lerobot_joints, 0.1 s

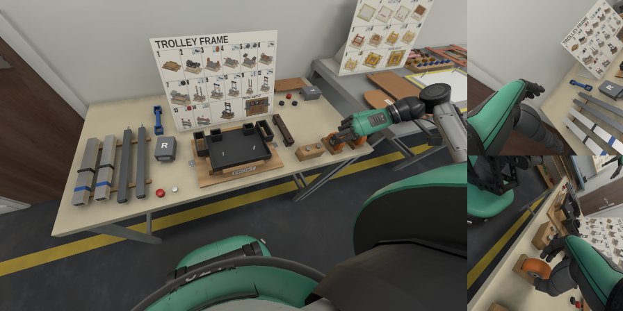R joints -11 57 37 85 99 -96 -115, 369 -529 824, 34 -1 -94, 1 100 -1, 39, tips 15 20 125, 23 73 125, 6 73 125, -10 40 66, -21 39 59. L joints 13 67 28 123 85 -76 1, 467 329 1062, 23 -11 -97, -87 41 -26, 96, tips 15 12 123, 21 -106 124, 4 -106 125, -13 -107 122, -28 -104 102. Torso joints 208. Base. Head -17 47. Camera 146 -24 1243, 51 -20 -83, -29 -95 5
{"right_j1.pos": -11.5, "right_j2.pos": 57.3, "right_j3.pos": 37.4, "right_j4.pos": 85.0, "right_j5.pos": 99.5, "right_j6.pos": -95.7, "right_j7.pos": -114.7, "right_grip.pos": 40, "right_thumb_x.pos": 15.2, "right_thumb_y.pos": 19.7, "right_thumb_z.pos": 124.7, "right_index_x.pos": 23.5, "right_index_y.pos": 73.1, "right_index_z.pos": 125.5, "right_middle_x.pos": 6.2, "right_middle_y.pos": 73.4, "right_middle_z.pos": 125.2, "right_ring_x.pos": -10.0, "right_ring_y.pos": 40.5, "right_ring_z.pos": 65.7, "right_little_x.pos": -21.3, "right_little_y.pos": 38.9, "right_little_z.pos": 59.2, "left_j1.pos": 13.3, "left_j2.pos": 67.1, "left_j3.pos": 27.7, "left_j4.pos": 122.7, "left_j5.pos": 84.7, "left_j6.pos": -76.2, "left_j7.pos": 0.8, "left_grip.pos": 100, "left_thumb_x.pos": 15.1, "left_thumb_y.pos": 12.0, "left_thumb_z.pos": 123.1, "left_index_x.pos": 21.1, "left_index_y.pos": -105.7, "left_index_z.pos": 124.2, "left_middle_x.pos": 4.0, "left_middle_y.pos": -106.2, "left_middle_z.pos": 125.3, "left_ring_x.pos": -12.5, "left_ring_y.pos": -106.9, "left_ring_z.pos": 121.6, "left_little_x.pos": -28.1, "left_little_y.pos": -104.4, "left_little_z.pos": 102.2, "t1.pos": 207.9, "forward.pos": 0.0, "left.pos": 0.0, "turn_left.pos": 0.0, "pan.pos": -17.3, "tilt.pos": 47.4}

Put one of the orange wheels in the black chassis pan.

{"right_j1.pos": -11.5, "right_j2.pos": 57.3, "right_j3.pos": 37.4, "right_j4.pos": 85.0, "right_j5.pos": 99.5, "right_j6.pos": -95.7, "right_j7.pos": -114.7, "right_grip.pos": 18, "right_thumb_x.pos": 15.1, "right_thumb_y.pos": 30.6, "right_thumb_z.pos": 124.6, "right_index_x.pos": 23.5, "right_index_y.pos": 62.8, "right_index_z.pos": 125.5, "right_middle_x.pos": 6.2, "right_middle_y.pos": 63.2, "right_middle_z.pos": 125.2, "right_ring_x.pos": -10.1, "right_ring_y.pos": 40.6, "right_ring_z.pos": 65.7, "right_little_x.pos": -21.0, "right_little_y.pos": 38.9, "right_little_z.pos": 59.2, "left_j1.pos": 13.3, "left_j2.pos": 67.1, "left_j3.pos": 27.7, "left_j4.pos": 122.7, "left_j5.pos": 84.7, "left_j6.pos": -76.2, "left_j7.pos": 0.8, "left_grip.pos": 100, "left_thumb_x.pos": 15.1, "left_thumb_y.pos": 12.0, "left_thumb_z.pos": 123.1, "left_index_x.pos": 21.1, "left_index_y.pos": -105.7, "left_index_z.pos": 124.2, "left_middle_x.pos": 4.0, "left_middle_y.pos": -106.2, "left_middle_z.pos": 125.3, "left_ring_x.pos": -12.5, "left_ring_y.pos": -106.9, "left_ring_z.pos": 121.6, "left_little_x.pos": -28.1, "left_little_y.pos": -104.4, "left_little_z.pos": 102.2, "t1.pos": 207.9, "forward.pos": 0.0, "left.pos": 0.0, "turn_left.pos": 0.0, "pan.pos": -17.3, "tilt.pos": 47.4}
